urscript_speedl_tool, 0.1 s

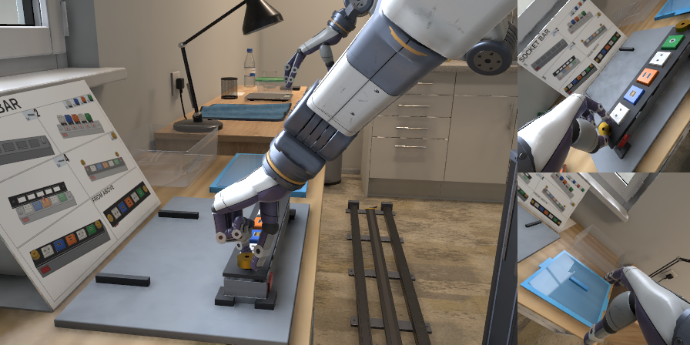R 134 132 1226, 0 100 0, -99 0 14, 96, tips 15 -12 123, 21 106 124, 4 106 125, -13 107 122, -28 104 102. L -12 294 597, -1 100 -2, 87 0 -49, 4, tips 6 -31 125, 26 -56 124, 7 -44 70, -10 -42 62, -22 -41 56. Base. Camera 368, 0 28 96, 100 0 0

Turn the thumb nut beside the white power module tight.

speedl(in_tool([0.000, 0.000, 0.000, 0.00, 0.00, 0.00]), a=5) # right
rq_move(0) # right
set_thumb([0.000, 0.000, 0.000]) # right
set_index([0.000, 0.000, 0.000]) # right
set_middle([0.000, 0.000, 0.000]) # right
set_ring([0.000, 0.000, 0.000]) # right
set_little([0.000, 0.000, 0.000]) # right
speedl(in_tool([0.000, 0.000, 0.000, 0.00, 0.00, 0.00]), a=5) # left
rq_move(255) # left
set_thumb([-0.095, 0.146, 0.033]) # left
set_index([0.072, -0.134, 0.048]) # left
set_middle([0.000, 0.000, 0.000]) # left
set_ring([0.000, 0.000, 0.000]) # left
set_little([0.000, 0.000, 0.000]) # left
set_base([0.000, 0.000, 0.00])
